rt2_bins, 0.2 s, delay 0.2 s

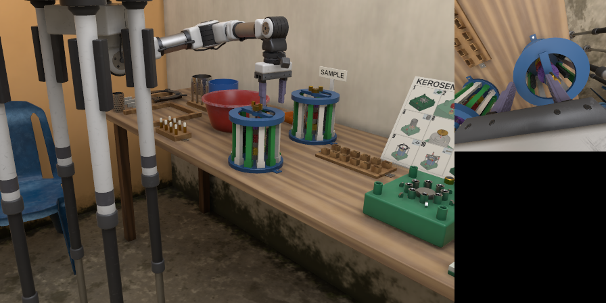R 267 -527 209, 0 1 -100, -72 69 1, 62. Base. Camera -1100 -748 558, 90 24 -35, 26 -97 0

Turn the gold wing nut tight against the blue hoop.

0 136 146 129 128 127 160 111 128 128 128
